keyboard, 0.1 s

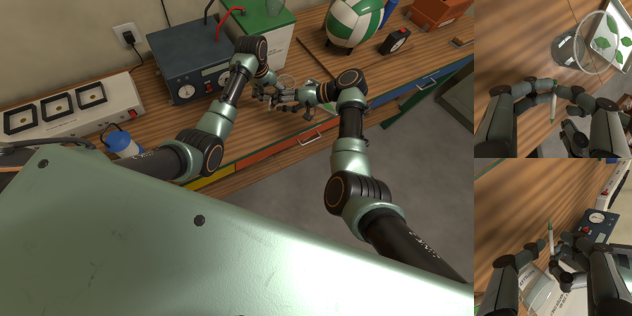R 142 576 466, -74 63 23, -66 -75 -4, 22, tips 0 -20 145, 12 19 146, -12 19 146. L 124 596 522, 37 92 11, 92 -34 -20, 2, tips 0 12 129, 12 -8 130, -12 -8 130. Camera 660, 0 91 42, 100 0 0

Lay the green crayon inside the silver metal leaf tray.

R> a5 f5 w2 L> x2
